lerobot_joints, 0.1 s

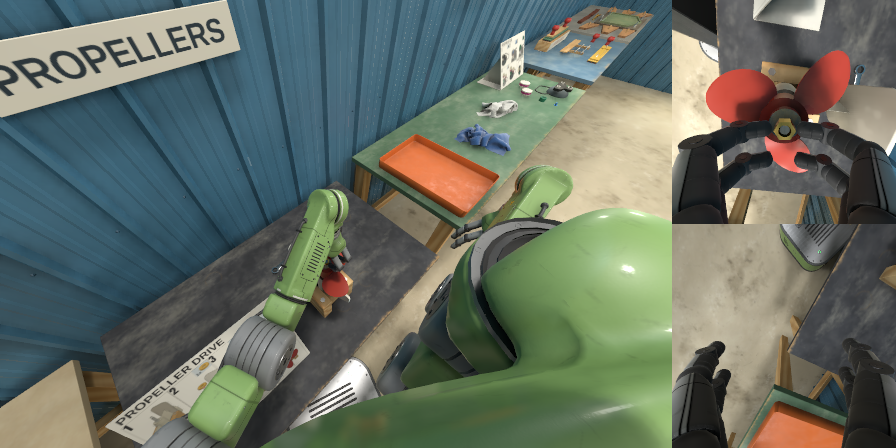R joints 66 -18 81 56 105 165 -9, 247 -565 337, 0 0 -100, 67 74 0, 126, tips 18 -74 147, 18 74 147, -18 74 147, -18 -74 147. L joints -46 7 54 50 125 142 16, 419 -150 280, 0 0 -100, 90 44 0, 23, tips 18 20 131, 18 -20 131, -18 -19 131, -18 19 131. Torso joints 815. Base. Camera 100 -33 932, 54 -24 -81, -40 -92 0
{"right_j1.pos": 65.6, "right_j2.pos": -17.9, "right_j3.pos": 80.7, "right_j4.pos": 55.6, "right_j5.pos": 104.8, "right_j6.pos": 164.9, "right_j7.pos": -8.5, "right_grip.pos": 100, "right_thumb_x.pos": 18.4, "right_thumb_y.pos": -73.8, "right_thumb_z.pos": 146.7, "right_index_x.pos": 18.4, "right_index_y.pos": 73.7, "right_index_z.pos": 146.7, "right_middle_x.pos": -18.4, "right_middle_y.pos": 73.7, "right_middle_z.pos": 146.7, "right_ring_x.pos": -18.4, "right_ring_y.pos": -73.7, "right_ring_z.pos": 146.7, "left_j1.pos": -45.9, "left_j2.pos": 6.6, "left_j3.pos": 53.8, "left_j4.pos": 49.6, "left_j5.pos": 124.6, "left_j6.pos": 141.7, "left_j7.pos": 16.4, "left_grip.pos": 19, "left_thumb_x.pos": 18.5, "left_thumb_y.pos": 19.7, "left_thumb_z.pos": 130.7, "left_index_x.pos": 18.4, "left_index_y.pos": -19.8, "left_index_z.pos": 131.0, "left_middle_x.pos": -18.4, "left_middle_y.pos": -19.3, "left_middle_z.pos": 130.7, "left_ring_x.pos": -18.4, "left_ring_y.pos": 19.3, "left_ring_z.pos": 130.7, "t1.pos": 814.7, "forward.pos": 0.0, "left.pos": 0.0, "turn_left.pos": 0.0}

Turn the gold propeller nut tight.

{"right_j1.pos": 65.6, "right_j2.pos": -18.2, "right_j3.pos": 81.9, "right_j4.pos": 54.7, "right_j5.pos": 105.1, "right_j6.pos": 164.5, "right_j7.pos": -8.2, "right_grip.pos": 100, "right_thumb_x.pos": 18.4, "right_thumb_y.pos": -73.8, "right_thumb_z.pos": 146.7, "right_index_x.pos": 18.4, "right_index_y.pos": 73.6, "right_index_z.pos": 146.7, "right_middle_x.pos": -18.4, "right_middle_y.pos": 73.6, "right_middle_z.pos": 146.7, "right_ring_x.pos": -18.4, "right_ring_y.pos": -73.6, "right_ring_z.pos": 146.7, "left_j1.pos": -44.7, "left_j2.pos": 7.8, "left_j3.pos": 52.0, "left_j4.pos": 51.0, "left_j5.pos": 123.1, "left_j6.pos": 143.6, "left_j7.pos": 42.2, "left_grip.pos": 18, "left_thumb_x.pos": 18.5, "left_thumb_y.pos": 20.3, "left_thumb_z.pos": 130.9, "left_index_x.pos": 18.4, "left_index_y.pos": -20.4, "left_index_z.pos": 131.0, "left_middle_x.pos": -18.4, "left_middle_y.pos": -19.0, "left_middle_z.pos": 130.8, "left_ring_x.pos": -18.4, "left_ring_y.pos": 19.5, "left_ring_z.pos": 130.8, "t1.pos": 812.2, "forward.pos": -0.1, "left.pos": 0.1, "turn_left.pos": 0.0}
